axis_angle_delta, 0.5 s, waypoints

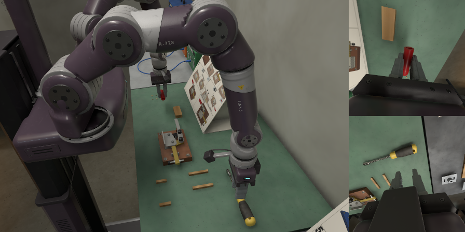R 440 -256 134, 1 0 -100, -12 -99 0, 29. L 293 405 87, 0 0 -100, -100 -1 0, 20. Base. Camera 213 -694 758, 10 80 -59, 99 -16 -6

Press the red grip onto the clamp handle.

right position: 0.0 -0.1 0.0
left position: 3.3 -10.2 -0.6; rotation: -1.00 -0.08 -0.03 0.9; gripper: 1.1
base: 0.0 0.0 0.0
